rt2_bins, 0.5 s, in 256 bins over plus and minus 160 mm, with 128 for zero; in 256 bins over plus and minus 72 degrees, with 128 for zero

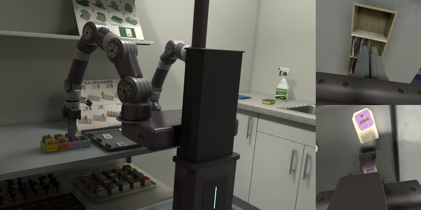R 516 -197 41, 14 2 -99, -2 -100 -2, 30. L 443 287 73, 7 0 -100, -100 0 -7, 7. Base. Camera -887 774 475, 79 -58 -18, -58 -81 5

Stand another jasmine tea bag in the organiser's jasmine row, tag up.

0 127 210 182 161 150 81 180 135 99 177 103 138 179 180 128 128 128
